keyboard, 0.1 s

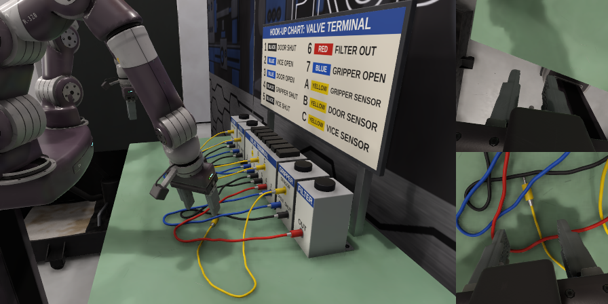R -65 359 602, 16 94 31, 90 -1 -43, 60. L -403 284 1202, 0 100 1, 41 1 -91, 30. Base. Camera 448, 0 35 94, 100 1 0

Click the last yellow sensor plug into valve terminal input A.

-
